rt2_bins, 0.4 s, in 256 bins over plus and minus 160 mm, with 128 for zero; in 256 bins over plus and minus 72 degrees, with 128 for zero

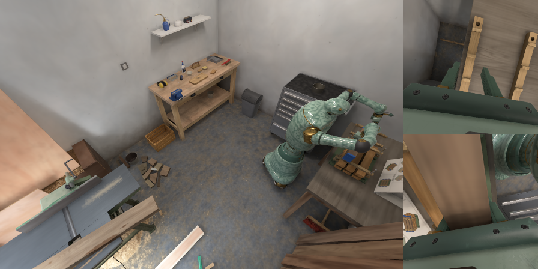R 402 44 1001, 0 0 -100, -100 1 0, 55. L 486 557 899, 37 0 -93, -1 -100 0, 46. Base. Camera 156 -1453 2236, -51 41 -75, 69 72 -8

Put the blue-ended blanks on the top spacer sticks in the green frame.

0 128 128 96 128 128 128 151 128 128 128 128 128 128 149 128 128 128
